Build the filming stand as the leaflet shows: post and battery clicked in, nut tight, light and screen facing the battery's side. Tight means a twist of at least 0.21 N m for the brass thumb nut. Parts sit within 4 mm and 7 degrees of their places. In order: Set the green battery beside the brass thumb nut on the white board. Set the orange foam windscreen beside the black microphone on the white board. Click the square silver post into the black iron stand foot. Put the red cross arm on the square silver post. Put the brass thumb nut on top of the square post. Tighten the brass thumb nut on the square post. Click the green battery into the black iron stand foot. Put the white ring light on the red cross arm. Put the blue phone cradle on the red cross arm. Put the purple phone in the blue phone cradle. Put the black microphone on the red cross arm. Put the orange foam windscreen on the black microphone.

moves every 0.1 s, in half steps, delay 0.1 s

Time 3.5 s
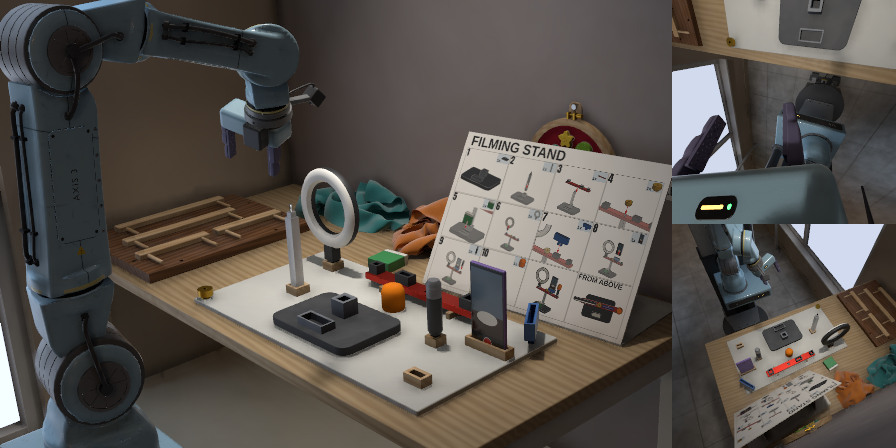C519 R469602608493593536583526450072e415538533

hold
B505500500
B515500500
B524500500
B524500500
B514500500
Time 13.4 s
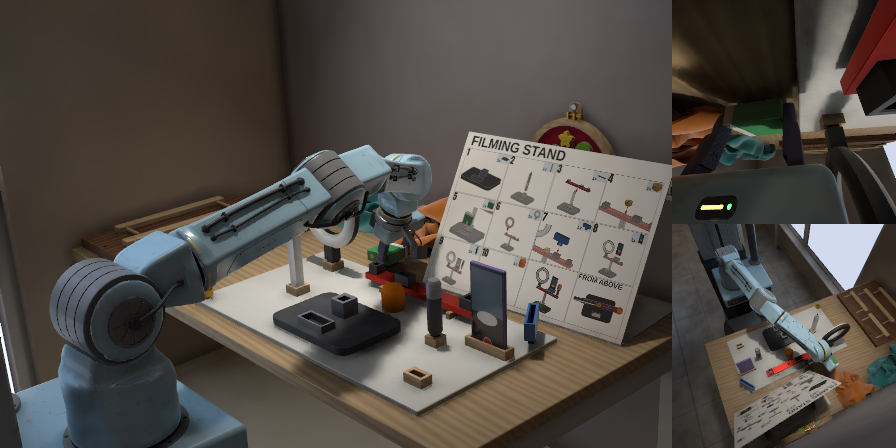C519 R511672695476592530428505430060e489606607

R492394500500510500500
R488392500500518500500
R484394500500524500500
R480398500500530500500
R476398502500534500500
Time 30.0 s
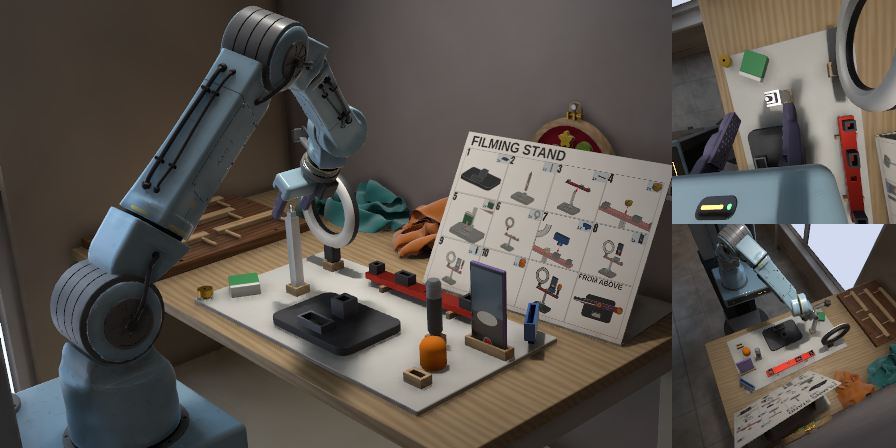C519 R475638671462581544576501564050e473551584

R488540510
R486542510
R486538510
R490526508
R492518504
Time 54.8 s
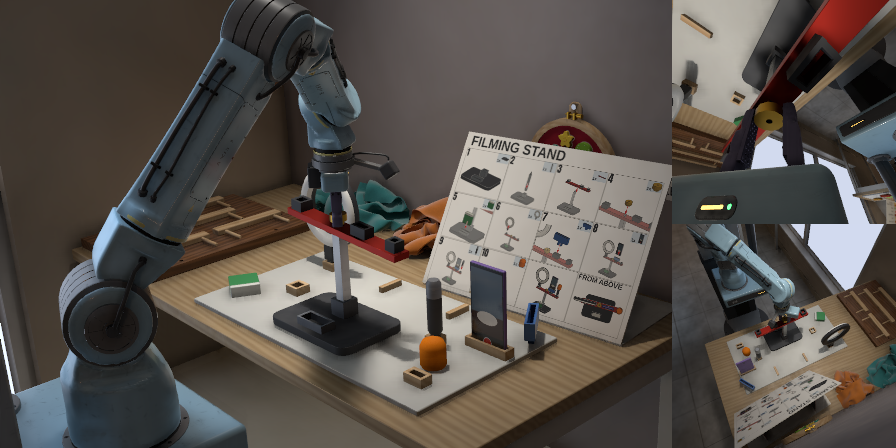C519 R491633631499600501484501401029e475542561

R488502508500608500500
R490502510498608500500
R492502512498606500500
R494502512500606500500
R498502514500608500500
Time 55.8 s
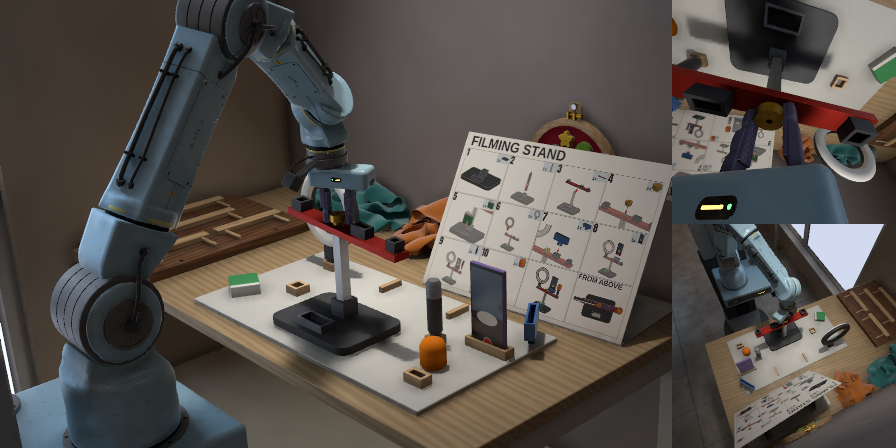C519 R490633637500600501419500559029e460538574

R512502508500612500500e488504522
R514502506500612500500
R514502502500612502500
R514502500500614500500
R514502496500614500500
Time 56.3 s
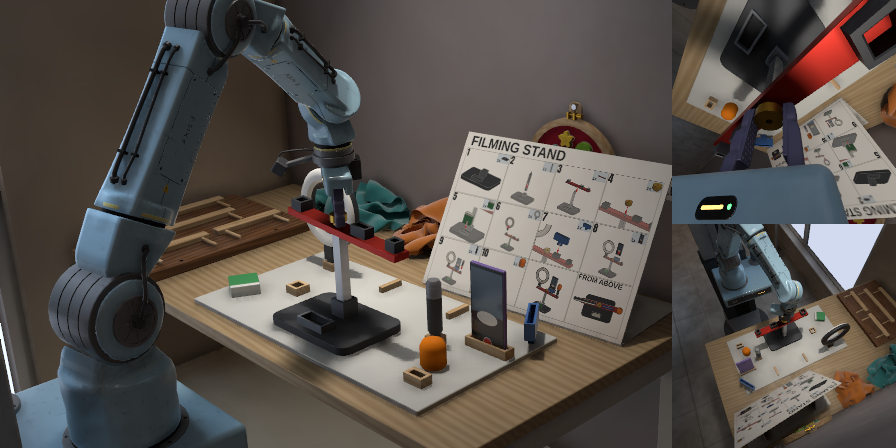C519 R493633638500600500512500599029e455539580

R512502494500612500500
R512502492500612500500
R508502488500612500500
R506502488500612500500
R504502486500614500500
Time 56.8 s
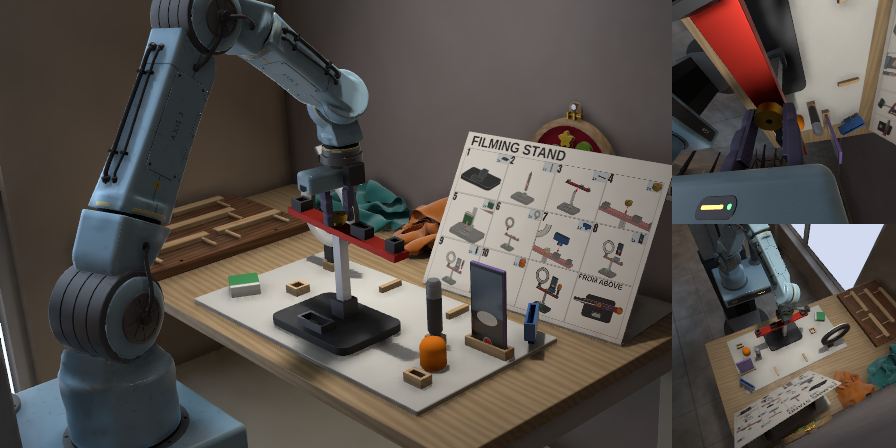C519 R495633636500600499588500548029e451539583

R500502486500612500500
R496502486500614500500e478498508
R494502488500612500500
R492502488502610500500
R490502492500596500500
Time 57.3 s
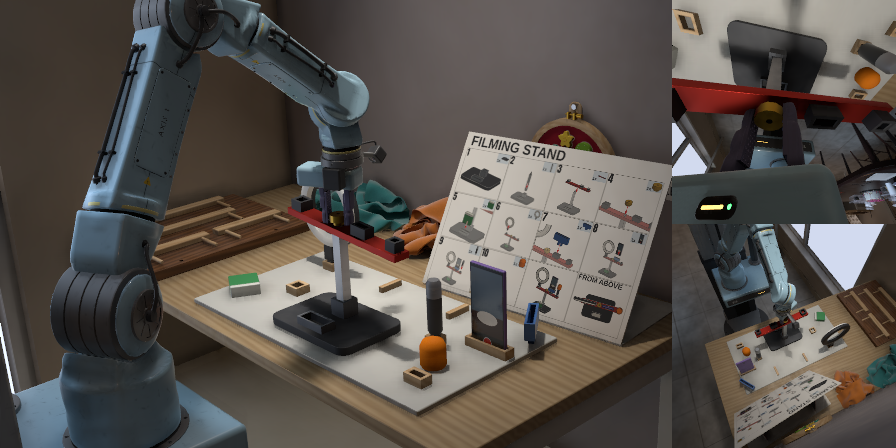C519 R495633632499600499585500447029e445539586

R492502494500576502500e464508526
R494502498500546500500e468508526
R496500500500520500500
hold
hold
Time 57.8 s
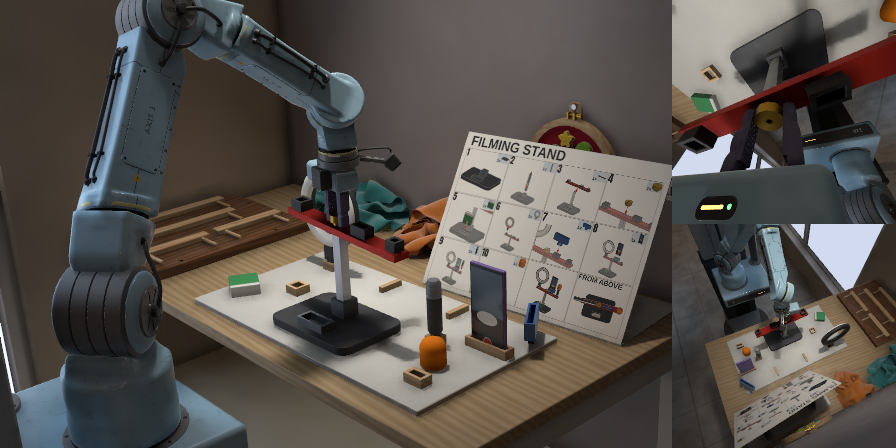C519 R494633631499600500550500413028e437539591

hold
R500502500500498500514e496504506
R500502498500500500508e490506510
R500502498e490504508
R502500496500496500500e496502504
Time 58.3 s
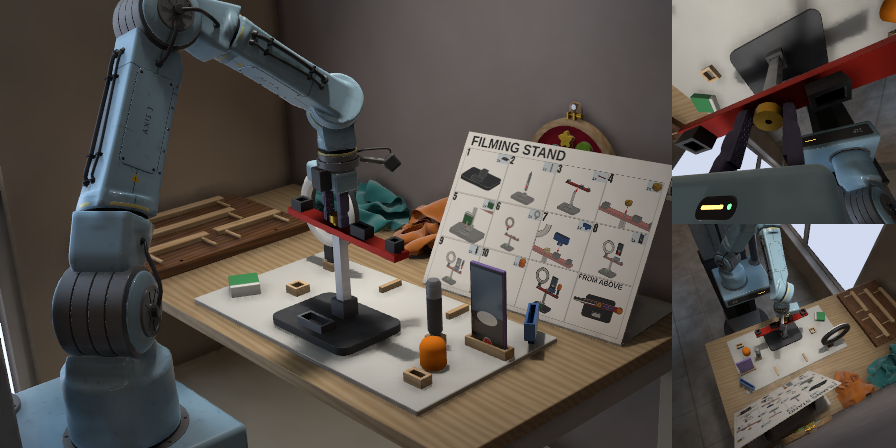C519 R494634631499600500550500413037e436540592

R504500498500476500500
R508500502500452500500
R512500506500422500500
R512500512500398500500
R508498514500390500500
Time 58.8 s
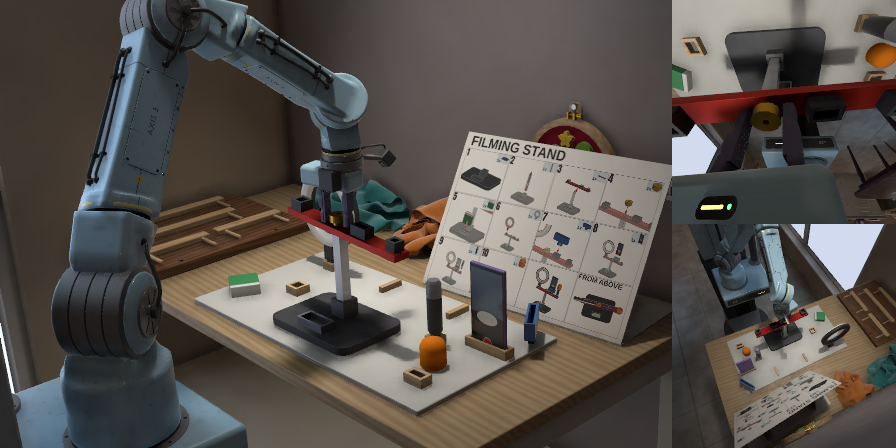C519 R496634632499600500588500453037e441540590

R506498516500390500500
R504500516500386500500
R500502516500388500500
R494500516500388500500
R492498516500388500500
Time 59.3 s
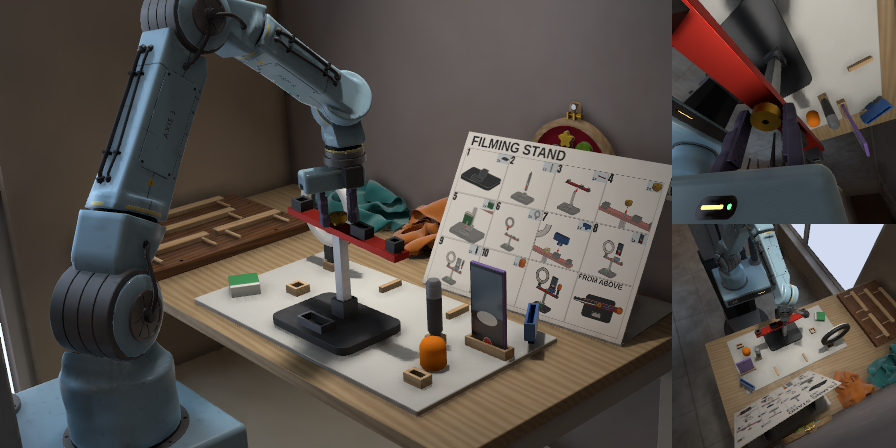C519 R496634636500600499585500553037e448540586

R490500514500388500500
R488500510500390500500
R484500506500388500500
R484500504500388500500
R482502502500388500500
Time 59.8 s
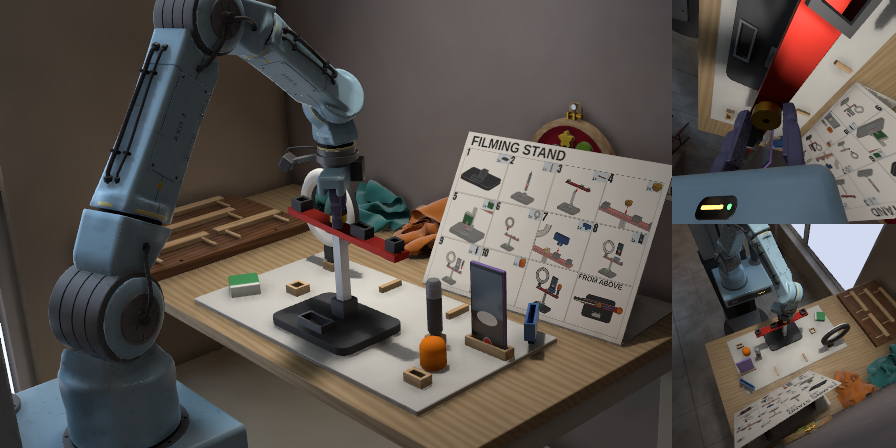C519 R493633639500600500495500600037e453539582

R482500498500388500500
R484500494500388500500
R486500490500388500500
R490500486500388500500
R492498486500388500500
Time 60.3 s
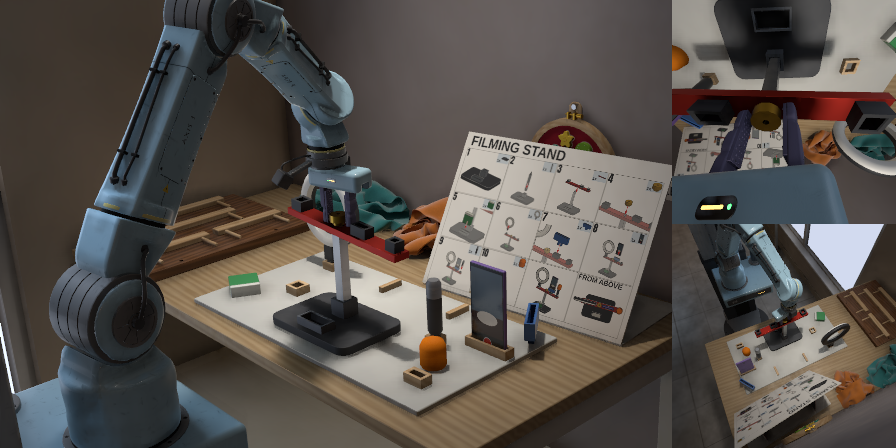C519 R489633637500600500411500545037e457537576

R494500484500388500500
R498500484500390500500
R502500484500392500500e528502470
R504502484500392500500
R508502486500394500500
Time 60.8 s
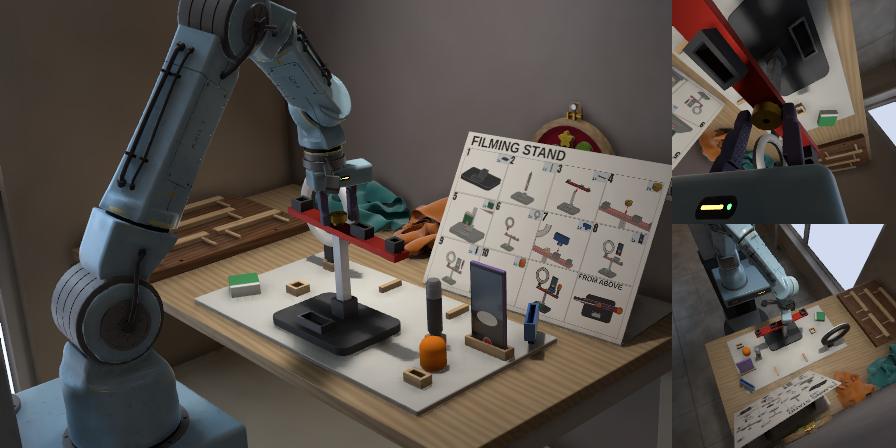C519 R488633632500600500416500445037e464538568

R510500488500396500500
R510500492500410500500
R510500498500432500500
R506500502500462500500
R502500502500486500500
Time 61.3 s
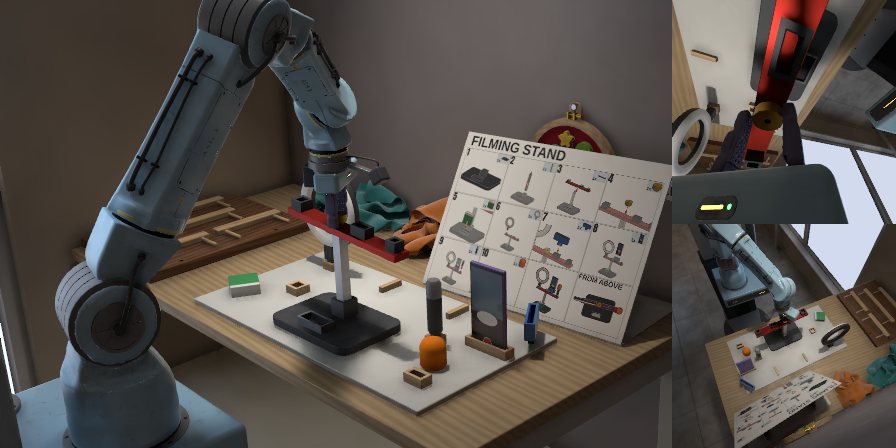C519 R491633631500600500473500404037e469539565

hold
hold
R500500500502502500463
hold
R500500500500500500500
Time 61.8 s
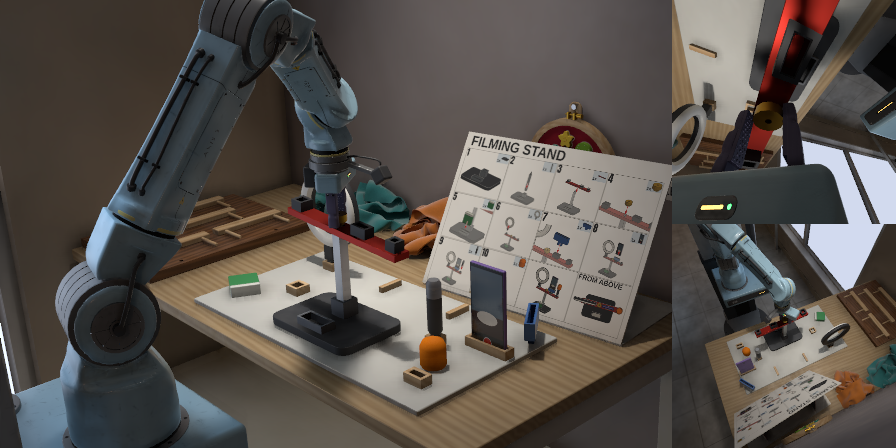C519 R491633631500600501474501404029e469539564

hold
hold
hold
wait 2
R498500502500524500500
R496500504500550500500
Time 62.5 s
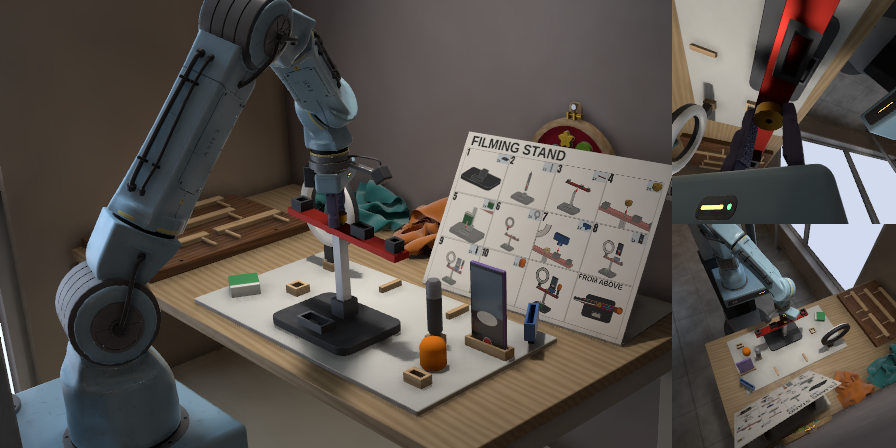C519 R491633631500600501472501404028e469539565

R494500506500578500500
R492500510500598500500
R494500512500606500500
R496500512500610500500
R498500514500610500500
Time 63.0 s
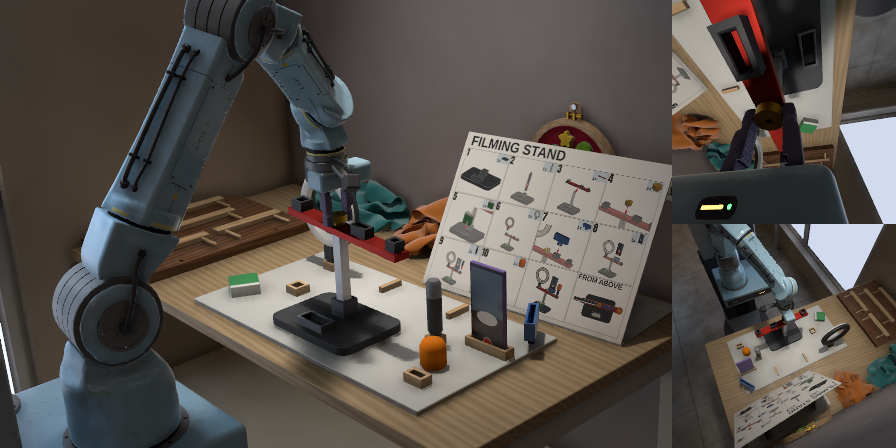C519 R489633633500600501410500456028e462537570

R502500514500608500500
R504500512500610500500
R508500512500612500500
R510500510500612500500
R512500508500614500500
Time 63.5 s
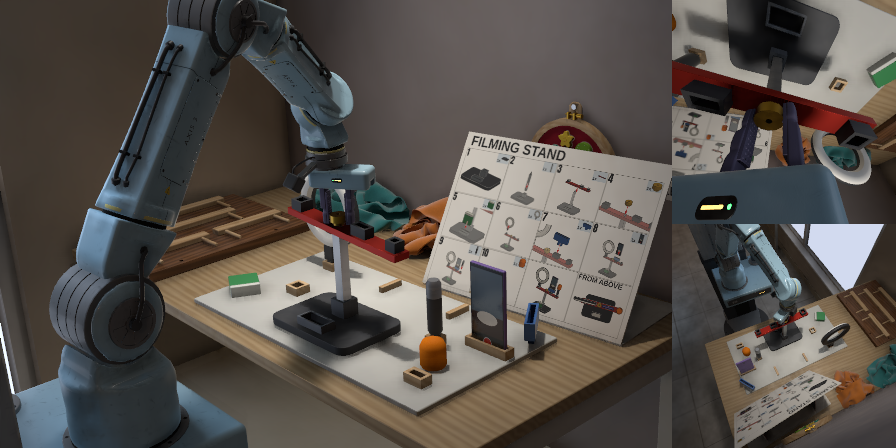C519 R490634637500600500416500555028e456538577

R512500506500616500500
R514500502500614500500
R514500500500614500500
R514500496500614500500
R512500494500616500500
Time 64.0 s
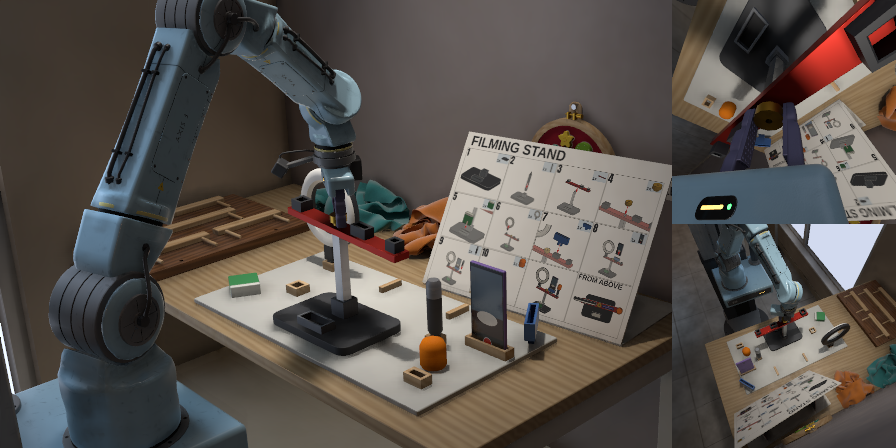C519 R493634638500600499509501600028e451539583

R512500492500612500500
R508500490500614500500
R506500488500616500500e482498510
R504500486500616500500
R500500486500614500500
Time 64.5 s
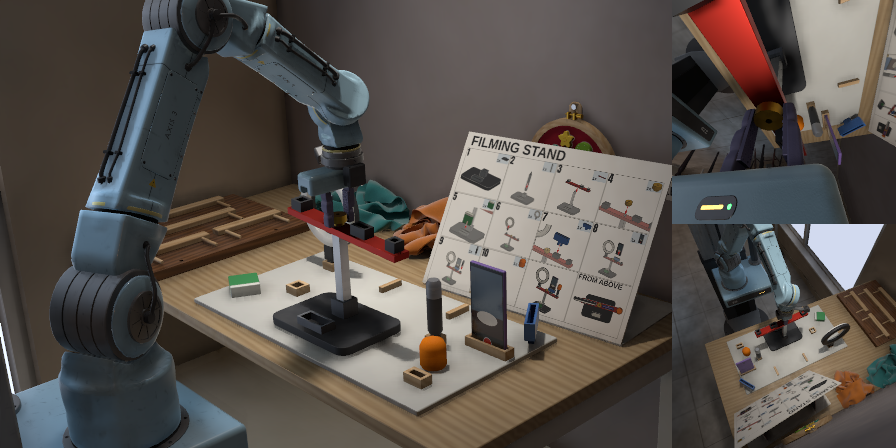C519 R496634635499600499592501540028e446539587

R498500486500614500500
R494500488500612500500
R492500488500614500500
R490500490500616498500
R490500494500598500500
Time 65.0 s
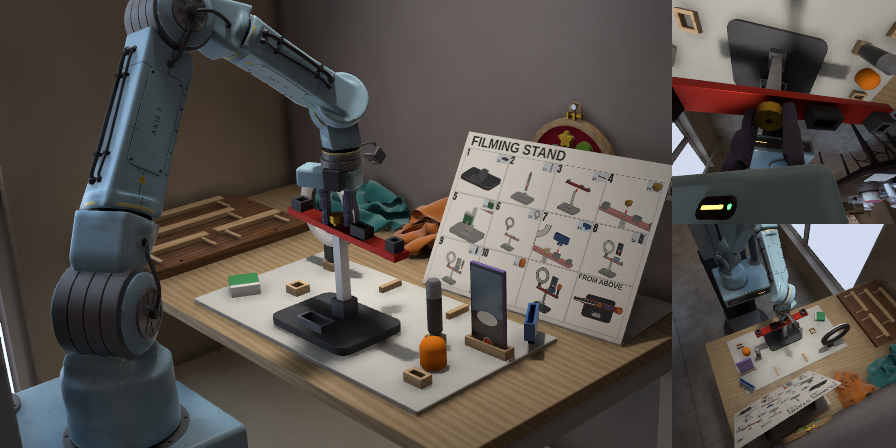C519 R495634632499600500578501438028e438540592

R492500496500572500500e462514530
R496500498500542500500e466514528
R498500500
R500500500500502500500
hold
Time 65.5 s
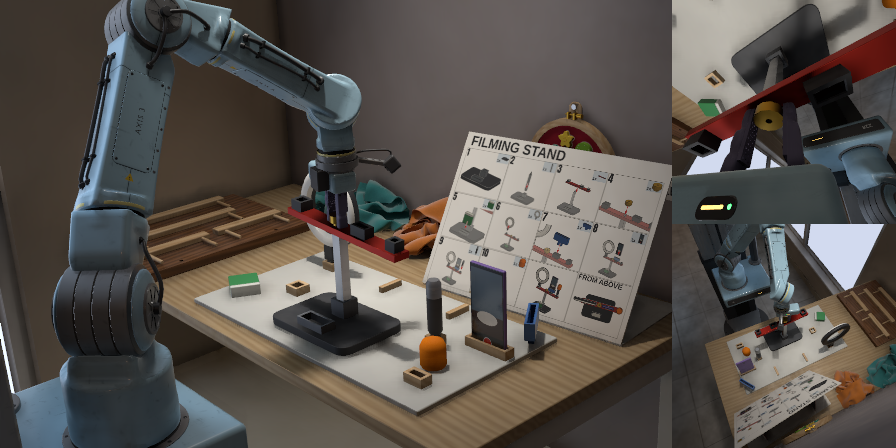C519 R493634631499600500542500409028e432542596

R500500500500500500515
R500500500500500500508
Re492504506
R500500500
hold
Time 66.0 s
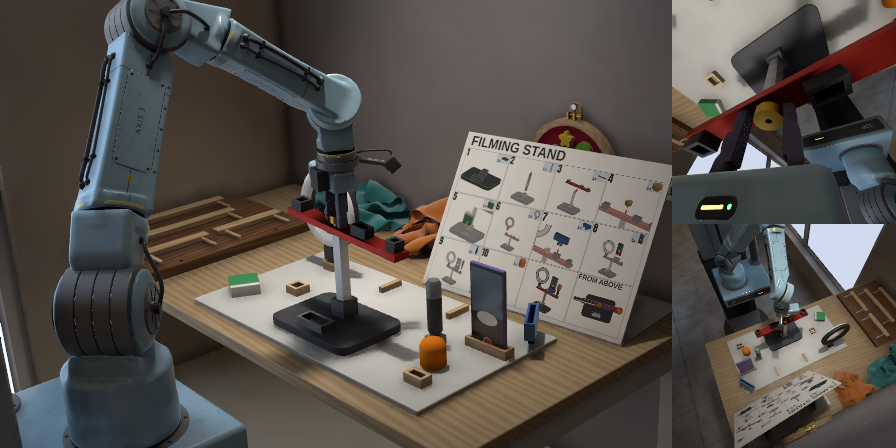C519 R493634631499600500542500409037e431543597

R500500498
R502500496e494504506
R504500498500484500500
R506502502500460500500
R512500504500430500500
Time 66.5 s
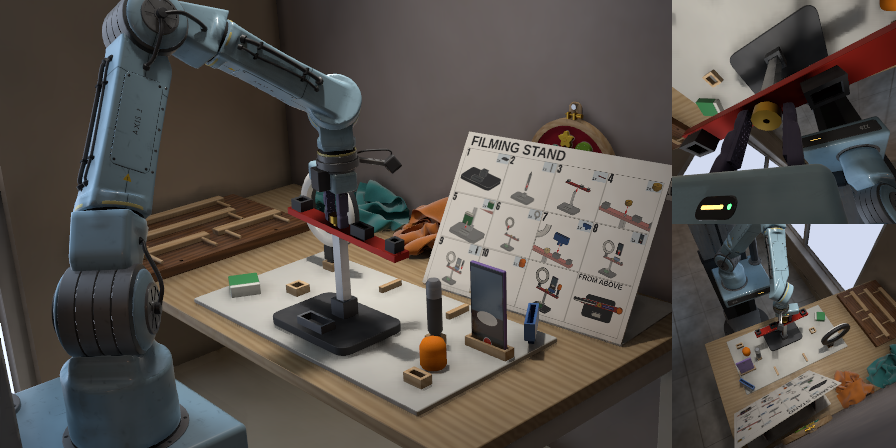C519 R493634630499600500546500411037e431543598

R512500508500404500500
R510498512500392500500
R508500514500388500500
R506500516500388500500
R502500518500388500500
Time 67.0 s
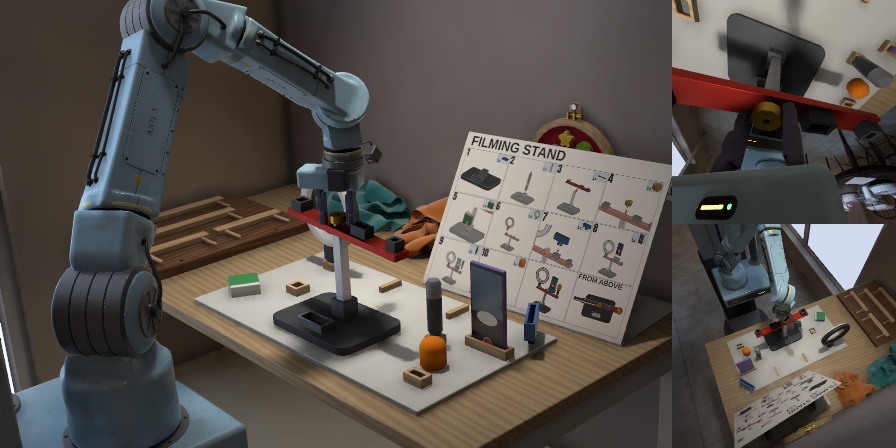C519 R496634633500600499599500489037e441541592

R498500516500390500500
R496500516500388500500
R492500514500388500500
R488500512500388500500
R486498510500390500500
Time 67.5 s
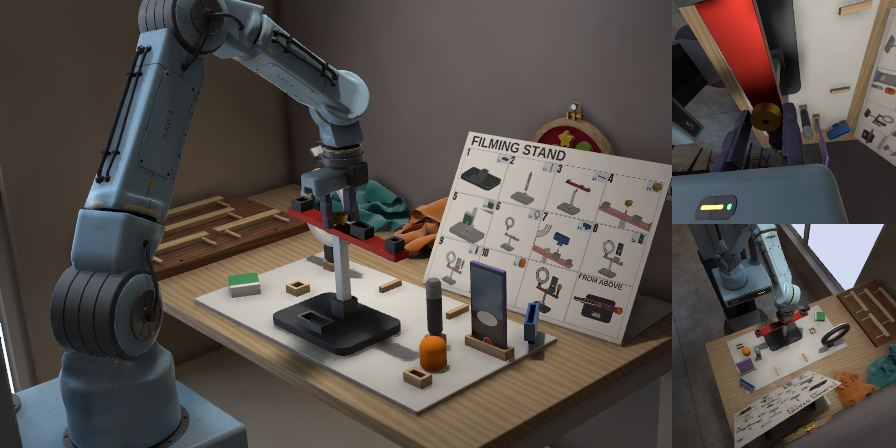C519 R495634638500600500559500581037e447540587

R486498506500388500500
R484500502500388500500
R484502500500390500500
R484500496500390500500
R484500492500388500500
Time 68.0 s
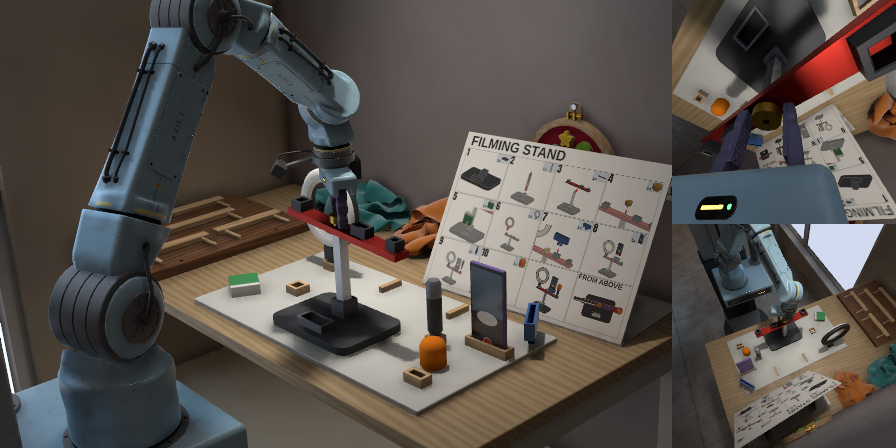C519 R491634639500600500459500591037e452538581

R486500490500388500500
R490500488500388500500
R492500486500388500500
R494500484500390500500
R498500484500390500500
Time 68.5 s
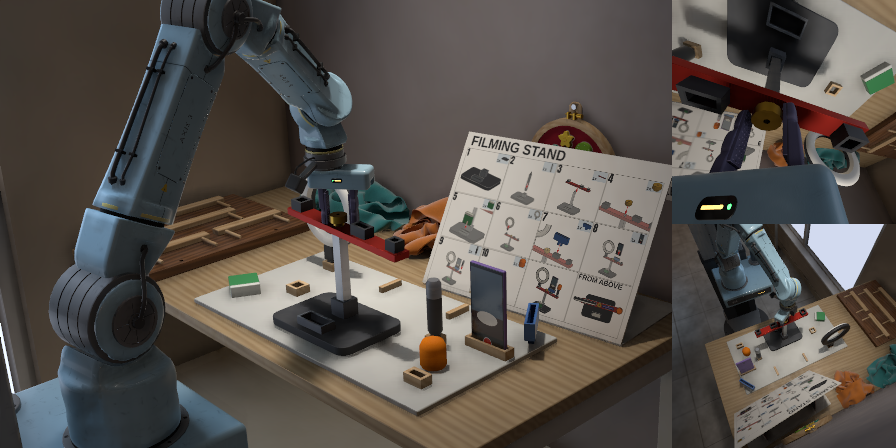C519 R488634635500600500400500509037e457537575

R502500482500390500500
R506500484500394500500
R508500486500394500500
R510500490500404500500
R510500496500424500500
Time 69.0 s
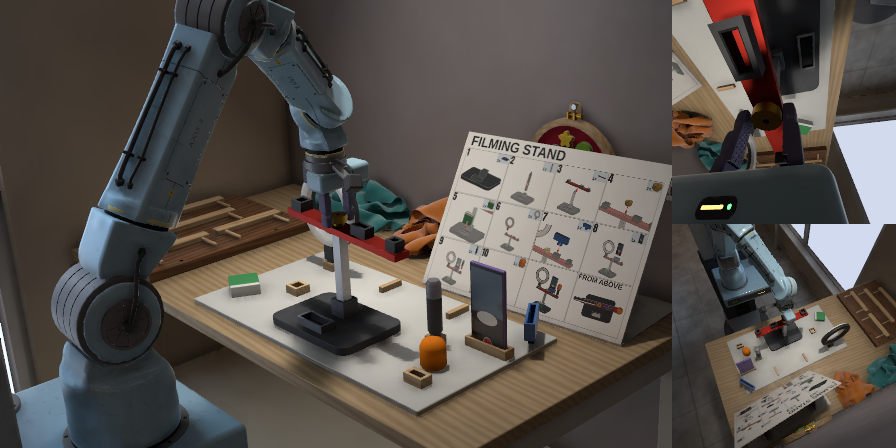C519 R489634631500600500440500420037e463537568

R508500502502452500500
hold
R502500500500496500500
hold
hold
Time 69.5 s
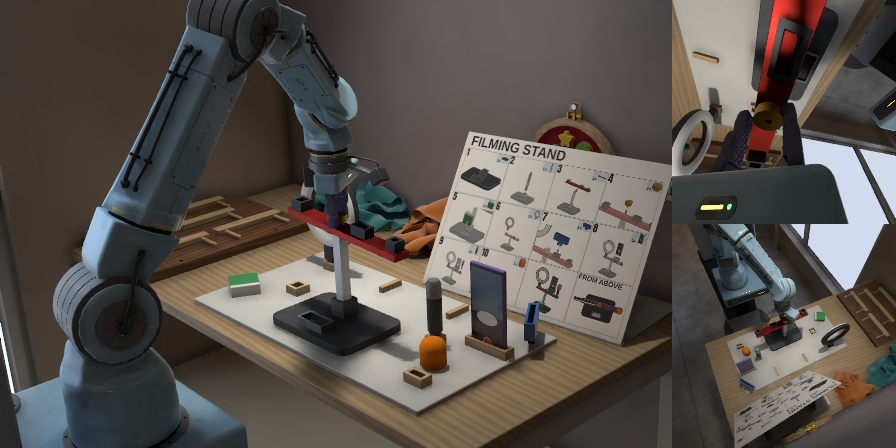C519 R491634631500600500466500406037e465538567

R500500500500500500463
hold
hold
hold
hold
hold
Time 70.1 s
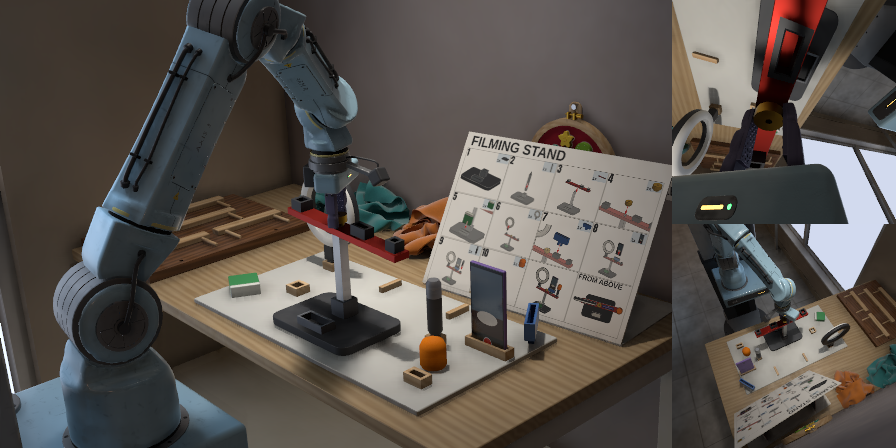C519 R491634631500600500466500406029e465538567

hold
hold
R498500502500526500500
R494500504500552500500
R494500508500580500500
R494500510500600500500
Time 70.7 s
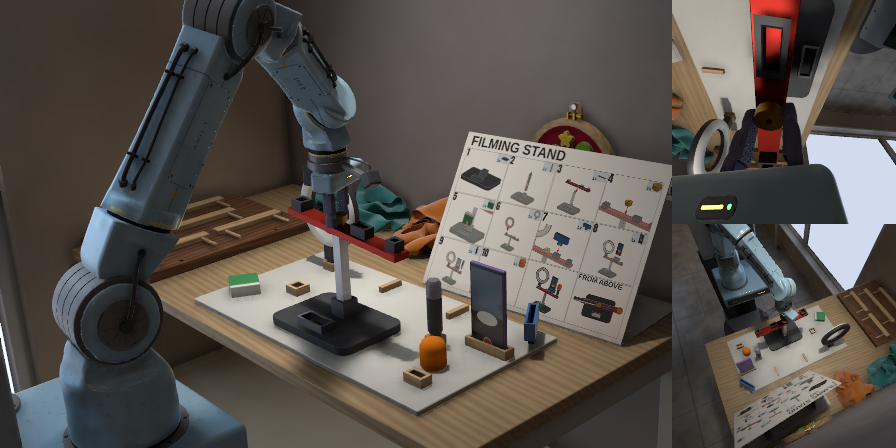C519 R490634632500600500435500424028e463537569

R494500512500608500500
R496500514500610500500
R500500514500608500500
R502500514500610500500
R506500512500612500500
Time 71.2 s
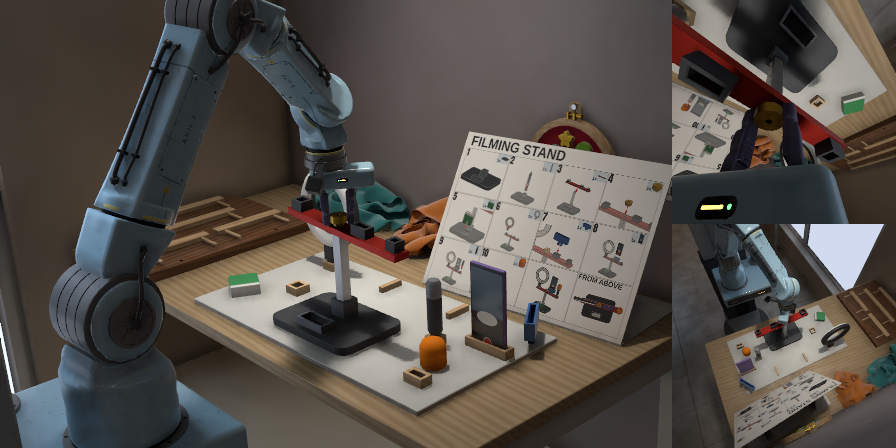C519 R489634635500600501401500516028e456537576

R508500512500614500500
R512500510500616500500
R512500508500616500500
R514500504500616500500
R514500502500616500500
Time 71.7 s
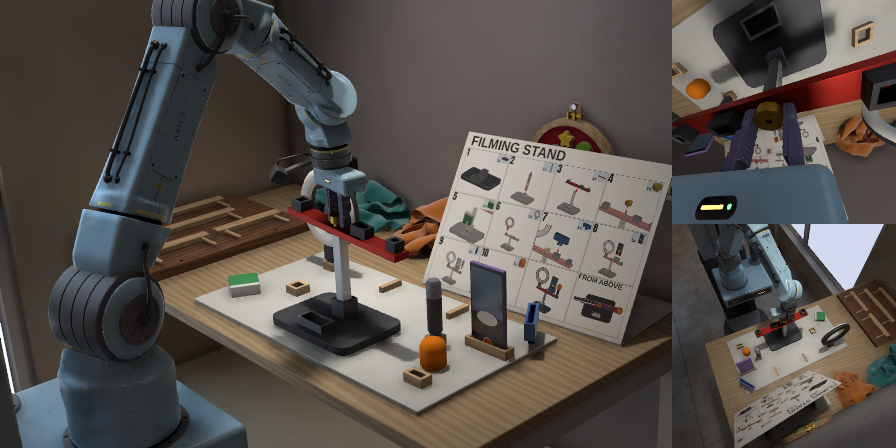C519 R492634638500600500468500595028e451538582

R514500498500616500500
R514500494500616500500
R512500492500616502500
R510500490500618500500
R508500488500616500500
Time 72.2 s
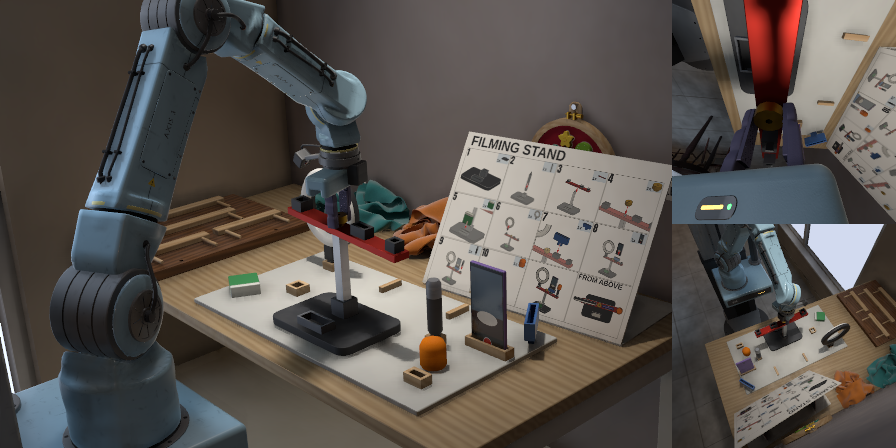C519 R495634637500600499569500572028e446540588

R506500486500616500500
R502500486500616500500
R498500486500614500500
R496500486500616500500
R492500488500616500500
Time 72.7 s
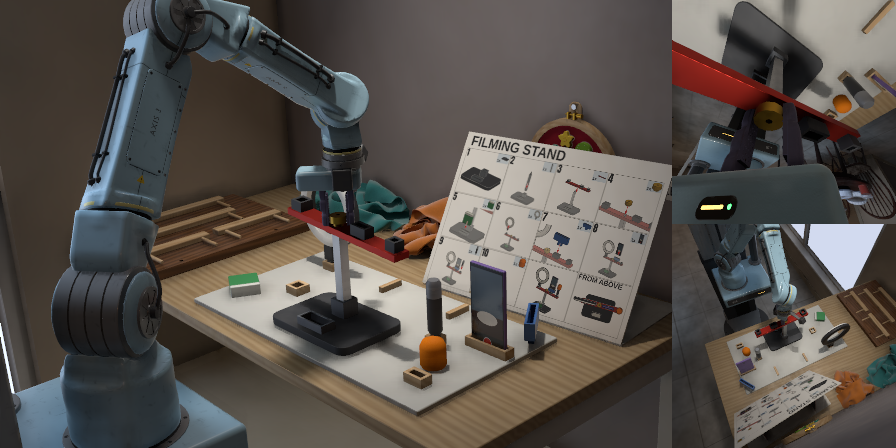C519 R496634633500600500598500482028e440541592

R490500490500614500500
R488500492500614500500
R488502494500598500500e458520532
R490502496500574500500e452530542
R494500500500542500500e464528536
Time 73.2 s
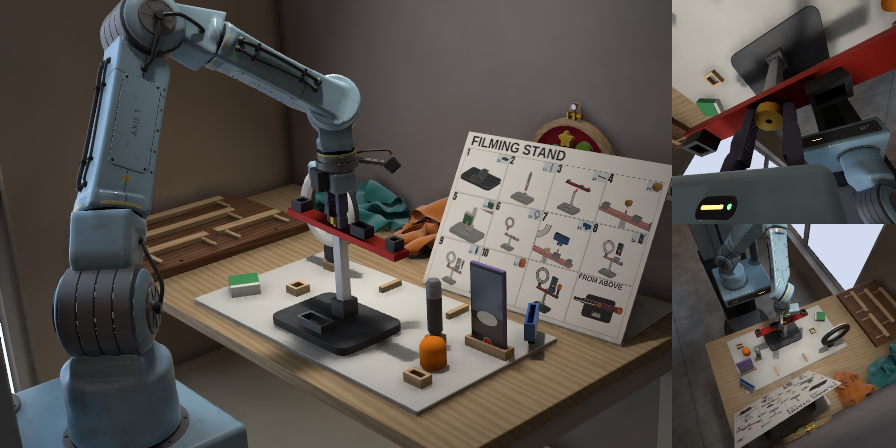C519 R493634631499600500533500406028e427546601

R498500500500518500500
hold
hold
R500500500500498500515
R500500500500498500508e496504506
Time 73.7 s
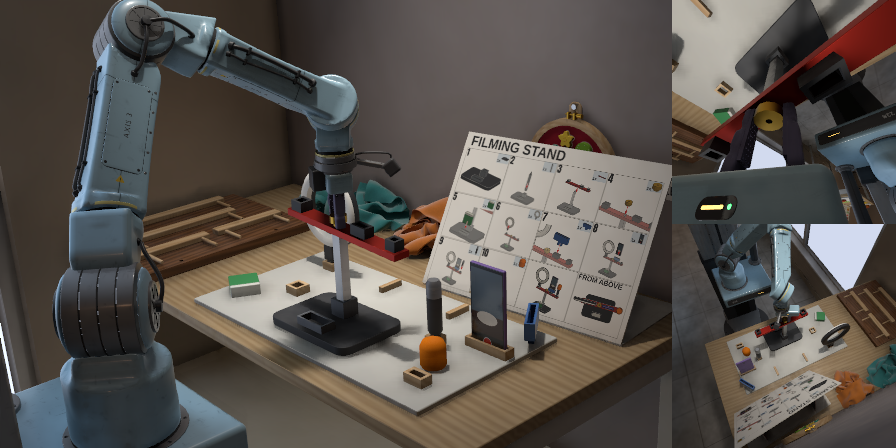C519 R493634631500600500525500403029e424548604

Re494508508
hold
R500502500
R500500496e496504506
R502500496500494500500e498504506
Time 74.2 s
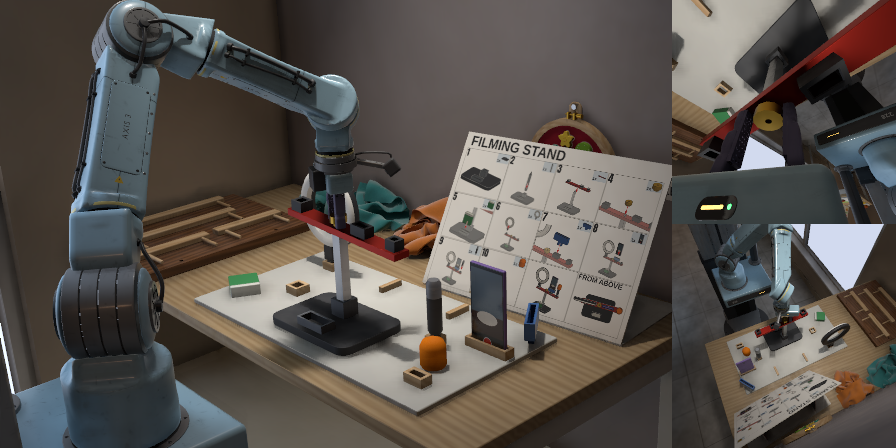C519 R493634630499600500526500403037e423549605

R504500498500472500500
R510500500500444500500
R512500504500416500500
R514500508500396500500
R512500512500388500500
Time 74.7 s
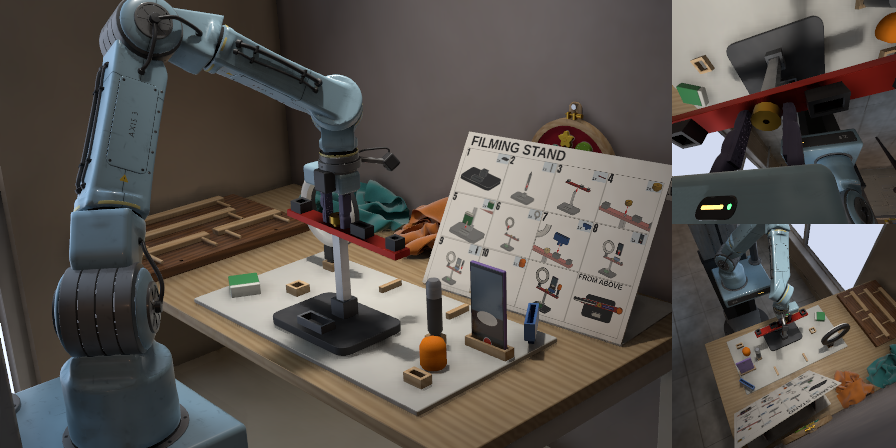C519 R495634631499600500576500434036e430545600

R510498514500384500500
R506500516500386500500
R504500518500388500500
R498500518500388500500
R496500516500386500500
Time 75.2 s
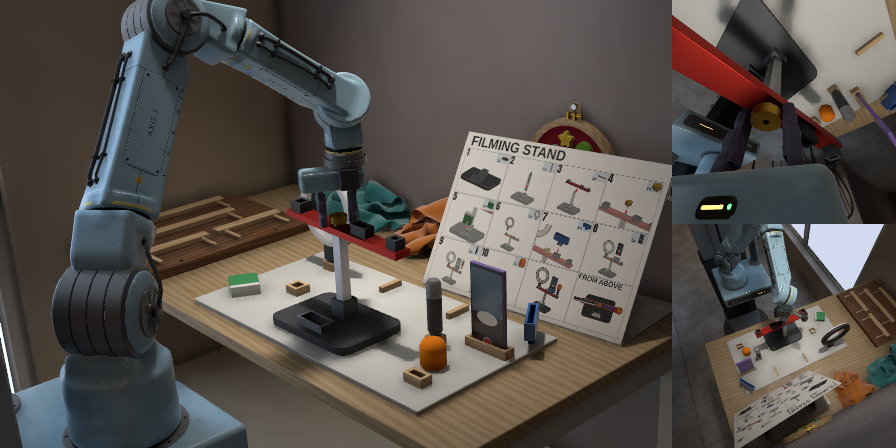C519 R496634635500600499597501526036e438543595

R492500514500388500500
R488500514500386500500
R486498510500386500500
R486500506500388500500
R484500504500386500500
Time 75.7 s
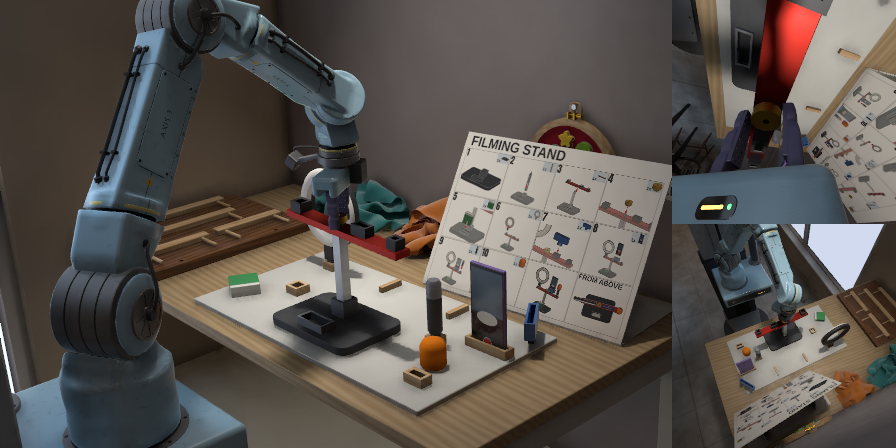C519 R493634639500600500513500599036e446540588

R482500500500388500500
R484500496500386500500
R486500494500386500500
R486500490500386500500
R488500486500388500500
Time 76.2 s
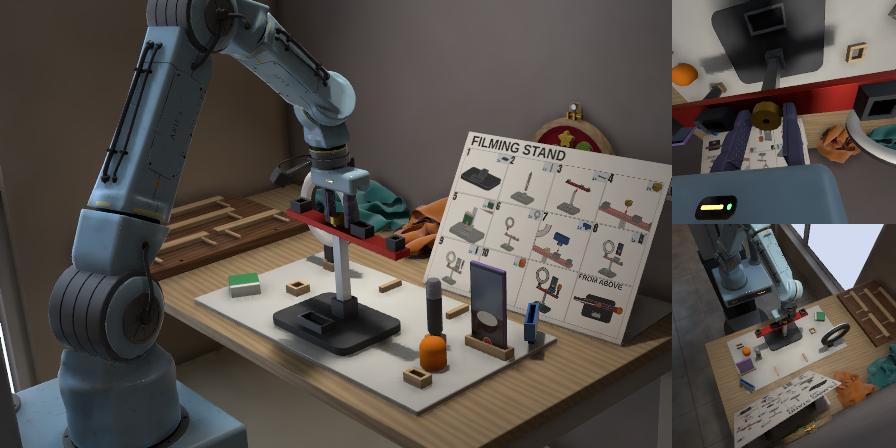C519 R490634638500600500426500567036e450538583

R492500484500388500500
R496500486500394500500
R500500490500416500500
R504500492500442500500
R504500496500472500500
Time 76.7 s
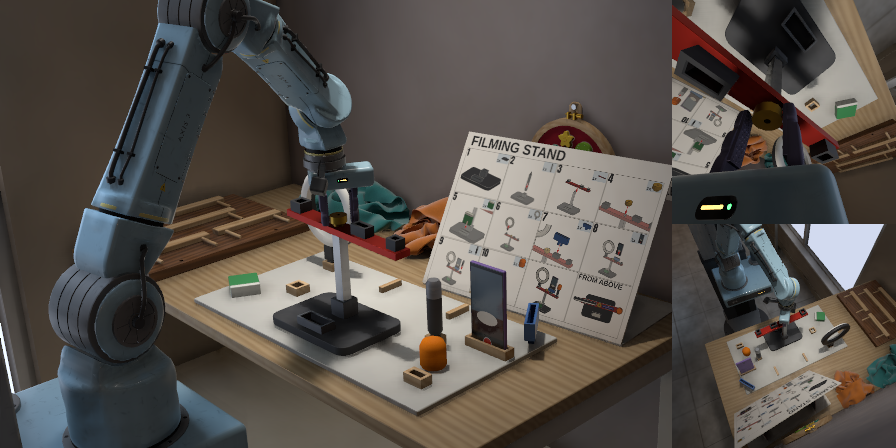C519 R488634634500600500403500478036e456536575

R502500498500492500500
hold
hold
R500500500500502500463
hold
hold
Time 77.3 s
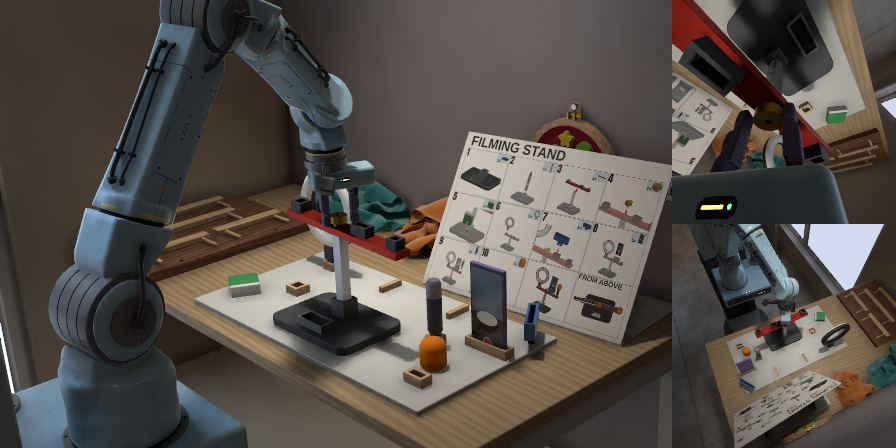C519 R489634634500600500403500474030e456536575

hold
hold
hold
R500500504500522500500
R502500506500548500500
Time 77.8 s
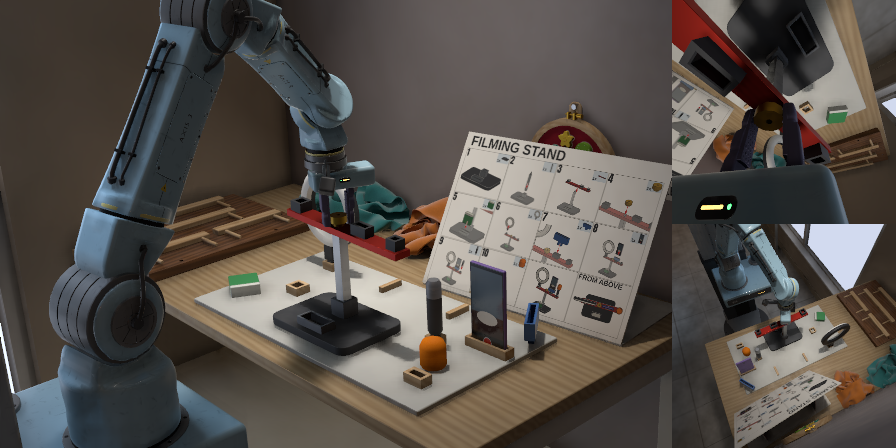C519 R489634634500600500403500476028e455536576

R502500510500576500500
R504500512500596500500
R506500512500606500500
R510500510500608500500
R512500508500608500500
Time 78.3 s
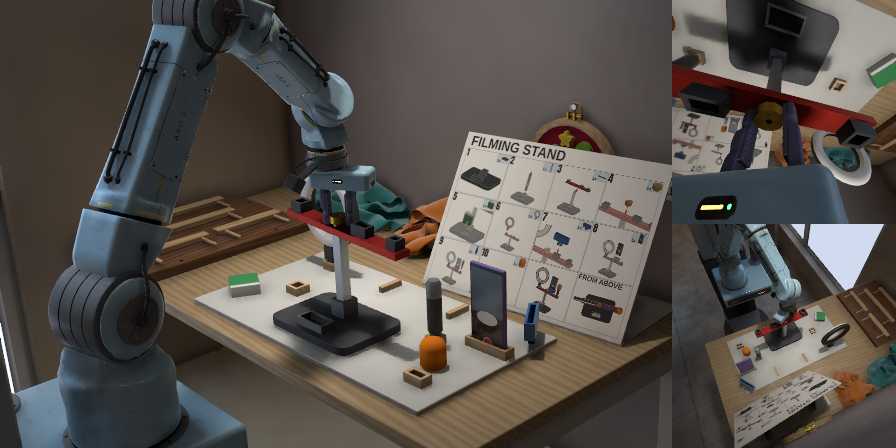C519 R490634637500600500416500555028e451537581

R512500506500608500500
R514500504500608500500
R514500500500608500500
R514500498500608500500
R512500496498606500500
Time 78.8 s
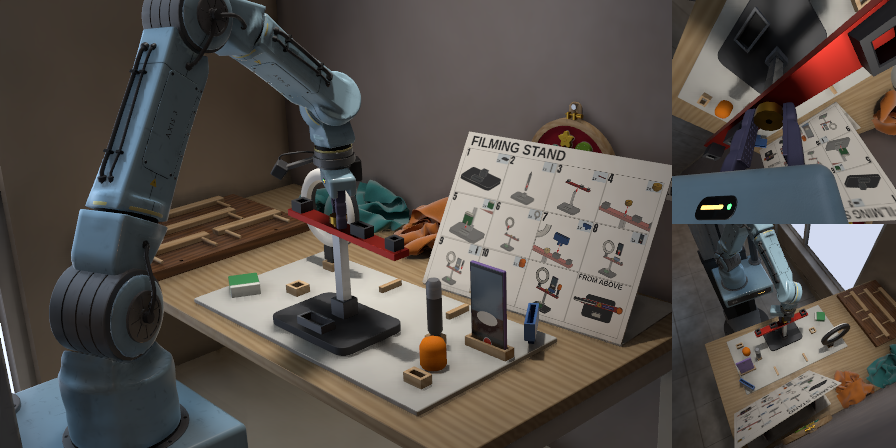C519 R493634638500600500502500600028e446539587

R512500492498610500500
R510500490500608500500
R508500488500610500500e470510524
R506500488500608500500
R502500486500606500500
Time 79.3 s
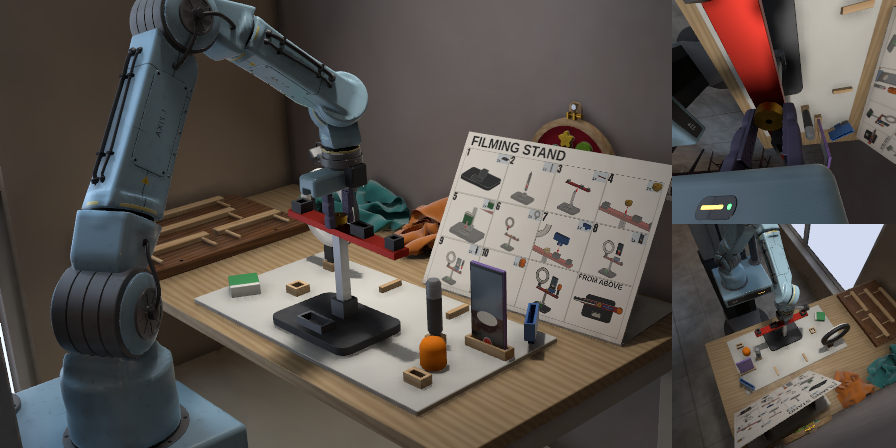C519 R496634636500600500586500550028e440542593

R500500486500610500500
R496500486498608500500
R494500488500608500500
R492500490500608500500
R490500490500606500500
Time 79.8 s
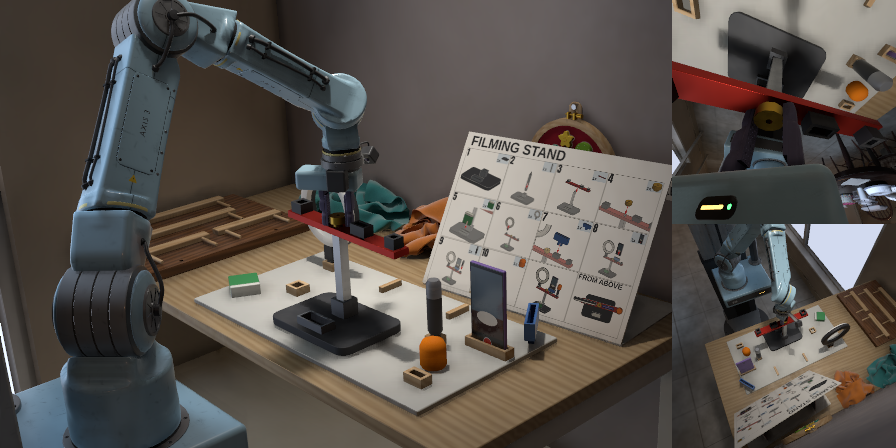C519 R495634632500600500588500452028e431545599

R488500492500608500500
R488500494500604500500
R490500498500586500500e458536542
R492500500500562500500e458544546
R496500500500532500500e474532530
